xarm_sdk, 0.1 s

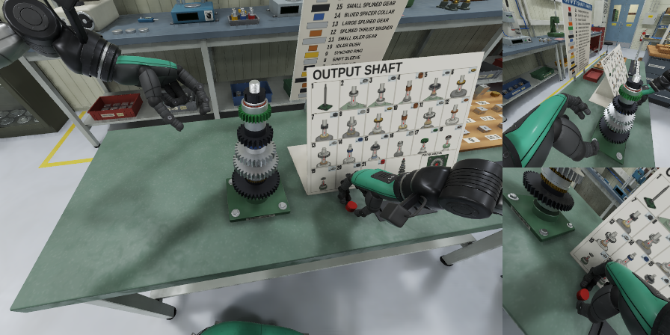R 456 -198 16, 0 0 -100, 86 51 0, 25, tips 15 27 124, 24 67 125, 6 68 125, -10 40 66, -22 39 60. L 500 167 223, -30 -53 -79, -87 50 -1, 50, tips 15 -14 124, 24 -79 125, 6 -79 125, -10 -40 66, -21 -39 60. Base. Camera 192 10 432, 66 9 -75, 11 -99 -3
right.set_servo_cartesian([455.8, -197.6, 16.4, 180.0, 0.2, 120.5])
right.set_gripper_position(223)
right.move_thumb(15.0, 27.2, 124.1)
right.move_index(23.6, 66.9, 125.3)
right.move_middle(6.5, 68.0, 125.0)
right.move_ring(-9.7, 40.2, 66.3)
right.move_little(-21.5, 39.1, 59.7)
left.set_servo_cartesian([499.7, 166.7, 223.3, -179.6, -38.0, -120.2])
left.set_gripper_position(443)
left.move_thumb(15.3, -14.2, 124.3)
left.move_index(24.1, -79.4, 125.2)
left.move_middle(6.0, -79.0, 125.4)
left.move_ring(-9.6, -40.2, 65.6)
left.move_little(-21.3, -39.1, 59.6)
base.move(0.0, 0.0, 0.0)

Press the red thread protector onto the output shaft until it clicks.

right.set_gripper_position(165)
right.move_thumb(14.9, 29.3, 123.7)
right.move_index(23.6, 61.9, 125.3)
right.move_middle(6.5, 64.0, 125.0)
right.move_ring(-9.7, 40.4, 65.7)
right.move_little(-21.6, 39.7, 59.3)
left.move_thumb(15.4, -14.3, 124.3)
left.move_index(24.1, -79.8, 125.2)
left.move_middle(6.0, -79.9, 125.3)
left.move_ring(-9.6, -40.2, 65.5)
left.move_little(-21.0, -39.2, 59.1)
base.move(0.2, 0.2, 0.0)
